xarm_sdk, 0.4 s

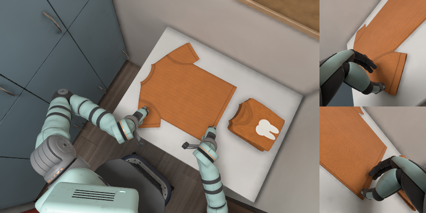R 481 -86 38, -1 0 -100, 98 19 -1, 32, tips 13 17 104, 18 62 105, 3 62 105. L 356 169 45, 1 1 -100, -98 -20 -1, 35, tips 13 -16 104, 18 -64 105, 4 -64 105. Base. Camera 248 -25 1146, 17 15 -97, 66 -75 0
right.set_servo_cartesian([481.4, -85.8, 38.0, -179.7, 0.1, 101.1])
right.set_gripper_position(340)
right.move_thumb(12.6, 17.3, 104.0)
right.move_index(17.7, 62.1, 105.2)
right.move_middle(3.5, 62.2, 105.1)
left.set_servo_cartesian([355.9, 169.2, 45.1, -179.6, 0.3, -78.6])
left.set_gripper_position(374)
left.move_thumb(12.7, -15.6, 104.5)
left.move_index(17.7, -63.7, 105.1)
left.move_middle(3.6, -63.6, 105.2)
base.move(0.0, 0.0, 0.0)

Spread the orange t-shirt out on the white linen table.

right.set_servo_cartesian([481.2, -85.6, 27.1, -179.7, 0.1, 101.0])
right.set_gripper_position(345)
right.move_thumb(12.8, 16.9, 104.1)
right.move_index(17.6, 61.9, 105.2)
right.move_middle(3.5, 62.4, 105.1)
left.set_servo_cartesian([350.9, 165.4, 28.1, -179.6, 0.3, -78.7])
left.set_gripper_position(383)
left.move_thumb(12.9, -15.5, 104.6)
left.move_index(17.7, -63.6, 105.5)
left.move_middle(3.6, -63.3, 105.5)
base.move(-0.1, 0.1, 0.0)
